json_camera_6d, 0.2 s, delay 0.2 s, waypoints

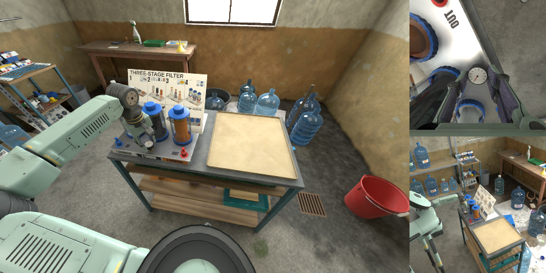R -249 28 650, 2 63 78, -63 61 -48, 41. Camera 557, 0 -71 -70
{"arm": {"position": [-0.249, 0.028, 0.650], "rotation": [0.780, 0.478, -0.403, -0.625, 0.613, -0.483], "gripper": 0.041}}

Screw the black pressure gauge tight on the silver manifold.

{"arm": {"position": [-0.250, 0.028, 0.650], "rotation": [0.084, 0.770, -0.632, -0.996, 0.076, -0.040], "gripper": 0.037}}
